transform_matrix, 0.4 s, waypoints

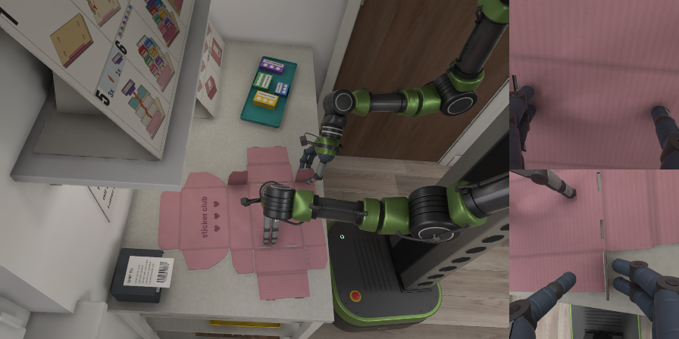R 433 -100 866, 32 18 -93, 2 -98 -18, 40, tips 0 -29 145, 12 28 147, -12 29 147. L 567 20 816, 0 1 -100, 0 -100 -1, 126, tips 0 75 145, 12 -74 146, -12 -74 147. Base. Camera 711 508 1823, -10 -55 -83, -99 8 7
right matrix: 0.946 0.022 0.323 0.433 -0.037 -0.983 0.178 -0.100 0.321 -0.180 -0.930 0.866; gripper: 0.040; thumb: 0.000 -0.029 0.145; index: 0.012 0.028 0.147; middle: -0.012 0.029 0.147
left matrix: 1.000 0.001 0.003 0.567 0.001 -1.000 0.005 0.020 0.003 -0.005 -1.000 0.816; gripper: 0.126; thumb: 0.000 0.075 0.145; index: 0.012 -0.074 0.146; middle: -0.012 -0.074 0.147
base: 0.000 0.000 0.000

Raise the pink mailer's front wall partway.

right matrix: 0.853 -0.012 0.522 0.431 0.004 -1.000 -0.029 -0.106 0.522 0.027 -0.853 0.855; thumb: 0.000 -0.029 0.146; middle: -0.012 0.028 0.147
left matrix: 1.000 0.003 -0.001 0.565 0.003 -1.000 0.000 0.022 -0.001 0.000 -1.000 0.805; gripper: 0.117; thumb: 0.000 0.073 0.147; index: 0.012 -0.071 0.148; middle: -0.012 -0.069 0.149
base: 0.000 -0.001 0.000
